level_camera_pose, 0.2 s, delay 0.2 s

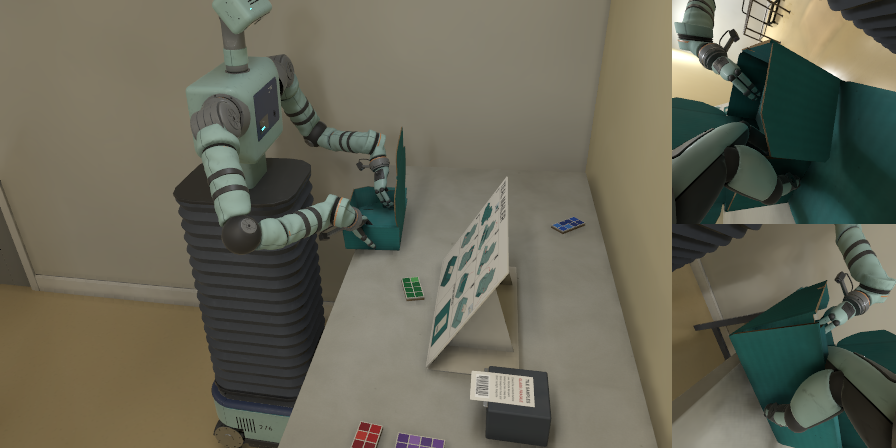R 46 901 1473, 50 86 -7, 19 -4 98, 9, tips 12 27 104, 17 47 103, 4 50 104. L 112 902 1700, 42 90 -10, 22 1 98, 0, tips 12 -33 103, 19 -42 104, 3 -43 104. Base. Camera 922, -3 49 87, 100 7 0
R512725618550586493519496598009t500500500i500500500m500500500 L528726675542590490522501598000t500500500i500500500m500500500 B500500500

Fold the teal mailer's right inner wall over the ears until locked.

R512729617552585495517495598000t498508498i500498499 L528727675541591491522500598000t503477489i497514492m501508496
